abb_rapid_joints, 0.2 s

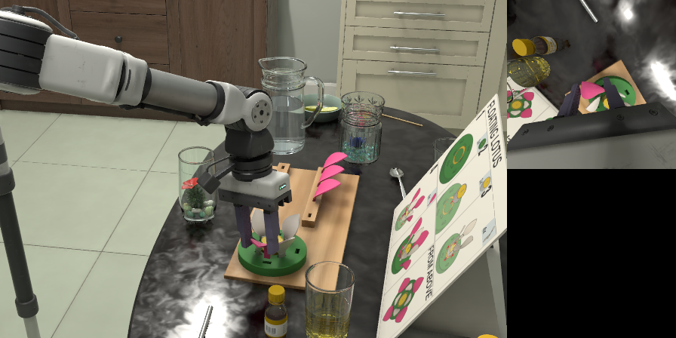R joints 33 105 -113 105 -91 65 -10, 750 106 87, 15 -8 -98, -97 16 -16, 42. Torso joints 636. Camera 1177 -743 742, -40 78 -48, 89 46 0
MoveAbsJ [32.6,105.4,-113.3,104.6,-90.6,65.2,-9.5], vmax, fine, tool0;
g_MoveTo 42.0;
Set_torso [636.3];

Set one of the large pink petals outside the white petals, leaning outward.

MoveAbsJ [31.6,105.2,-113.9,104.1,-91.0,65.6,-9.5], vmax, fine, tool0;
g_MoveTo 40.2;
